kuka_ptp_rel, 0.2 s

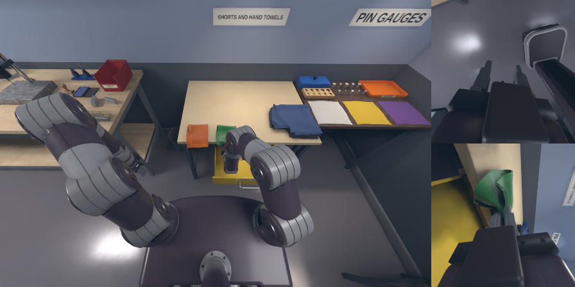R joints -23 46 59 77 23 -74 -89, 533 -76 845, 95 0 -31, 31 0 95, 11. L joints 40 22 27 113 1 16 -66, 306 394 902, 1 0 -100, -43 -91 -1, 49. Torso joints 730. Base. Head 0 56. Camera 13 2 1593, 56 0 -83, 0 -100 0

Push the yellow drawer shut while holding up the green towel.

R: PTP_REL {A1 0.39, A2 -3.81, A3 -0.60, A4 2.98, A5 -0.22, A6 2.96, A7 -0.54}
R: GRIP(5.4)
